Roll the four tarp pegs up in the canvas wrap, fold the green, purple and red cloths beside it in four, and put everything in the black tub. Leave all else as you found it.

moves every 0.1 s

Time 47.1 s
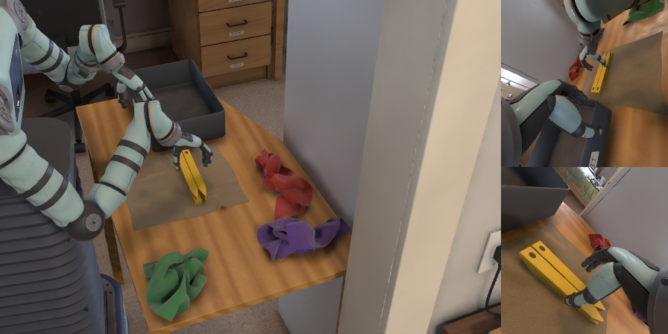C539 R465758573500600500594500534058t512504605i518574606m503574606e411741504 L426735606500600500405500531052t513493604i518428606m504428605e370740656

R498517501
R499516500
R499514500
R499512500
R499506500
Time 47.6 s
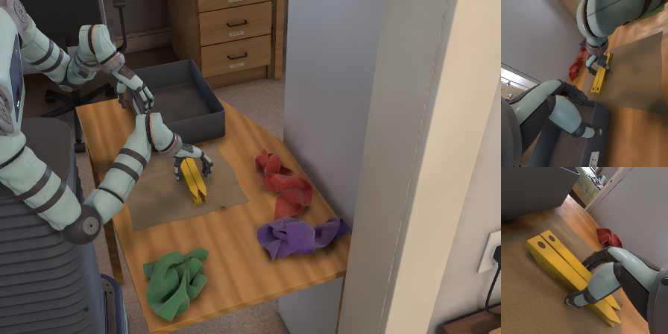C539 R465766573500600500594500534058t512504605i518574606m503574606e410742502 L426735606500600500405500531052t513493604i518428606m504428605e370740656

R499501499
hold
Ri500498500m500497500
Rt501506500i500492500m500492500
Rt501510500i500489500m500488500
Ri500489500m500488500
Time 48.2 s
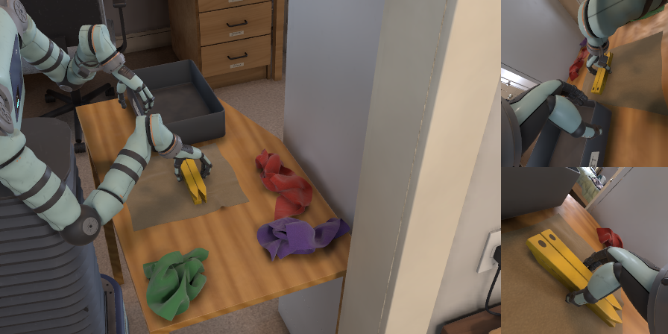C539 R465766573500600500594500534046t513508605i518567606m503567606e409742501 L426735606500600500405500531052t513493604i518428606m504428605e370740656

Rt500509500i500495500m500494500
Rt500509500i500494500m500495500
Rt500502499i500497499m500498499
Rt500508498i499492498m501495498
Rt501516496i499489497m501493497
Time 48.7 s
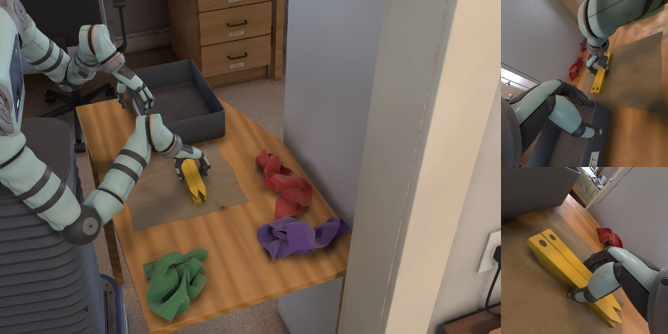C539 R465767573500600500594500534036t513512605i518561605m503561605e409742501 L426735606500600500405500531052t513493604i518428606m504428605e370740656

Rt501519496i499489497
Rt501520496i500487497m500492498
hold
hold
hold
Rt501520496
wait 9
Rt502520496
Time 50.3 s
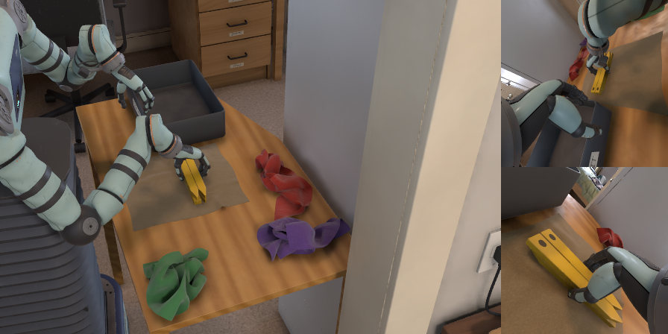C539 R465767573500600500594500534035t513513604i518560605m503560605e409742501 L426735606500600500405500531052t513493604i518428606m504428605e370740656

hold
hold
Rt501520496
hold
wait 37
R499496500
